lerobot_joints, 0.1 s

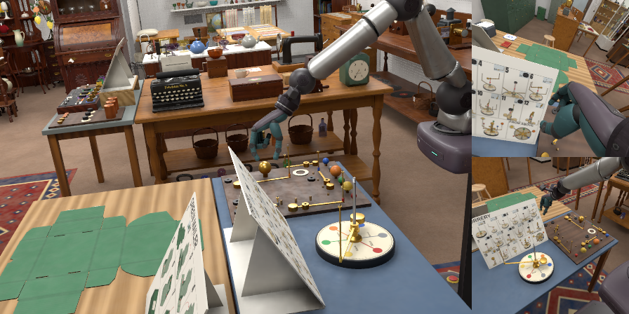R joints -10 33 -4 90 23 19 4, 666 125 223, 4 32 -95, 99 -15 -1, 23, tips 15 20 124, 15 73 125, 6 44 74, -10 40 66, -21 39 59. Torso joints 668. Base. Camera 773 1422 736, -1 -93 -36, -99 5 -9
{"j1.pos": -10.3, "j2.pos": 32.6, "j3.pos": -4.3, "j4.pos": 89.5, "j5.pos": 22.5, "j6.pos": 18.8, "j7.pos": 3.8, "grip.pos": 24, "thumb_x.pos": 15.4, "thumb_y.pos": 20.4, "thumb_z.pos": 124.4, "index_x.pos": 15.4, "index_y.pos": 73.2, "index_z.pos": 125.2, "middle_x.pos": 6.2, "middle_y.pos": 43.9, "middle_z.pos": 74.1, "ring_x.pos": -9.9, "ring_y.pos": 40.3, "ring_z.pos": 66.0, "little_x.pos": -21.3, "little_y.pos": 38.8, "little_z.pos": 59.3, "t1.pos": 668.1, "forward.pos": 0.0, "left.pos": 0.0, "turn_left.pos": 0.0}

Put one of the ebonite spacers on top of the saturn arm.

{"j1.pos": 7.6, "j2.pos": 44.7, "j3.pos": 11.2, "j4.pos": 76.3, "j5.pos": 26.6, "j6.pos": 25.3, "j7.pos": -18.9, "grip.pos": 24, "thumb_x.pos": 15.7, "thumb_y.pos": 20.5, "thumb_z.pos": 124.3, "index_x.pos": 15.4, "index_y.pos": 73.0, "index_z.pos": 125.1, "middle_x.pos": 6.1, "middle_y.pos": 44.0, "middle_z.pos": 74.3, "ring_x.pos": -9.9, "ring_y.pos": 40.4, "ring_z.pos": 66.2, "little_x.pos": -21.1, "little_y.pos": 38.9, "little_z.pos": 58.5, "t1.pos": 667.7, "forward.pos": 0.0, "left.pos": 0.1, "turn_left.pos": 0.0}
